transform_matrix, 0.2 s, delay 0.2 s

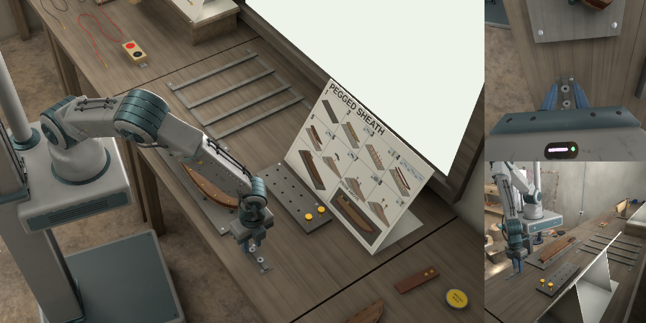R 436 -360 830, 0 0 -100, 98 22 0, 30. Base. Camera 106 -1191 2190, 23 62 -75, 94 -35 -1
matrix: -0.221 0.975 -0.004 0.436 0.975 0.221 0.000 -0.360 0.001 -0.004 -1.000 0.830; gripper: 0.030
base: 0.000 0.000 0.000

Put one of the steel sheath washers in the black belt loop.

matrix: -0.221 0.975 -0.002 0.436 0.975 0.221 -0.001 -0.360 -0.001 -0.002 -1.000 0.823
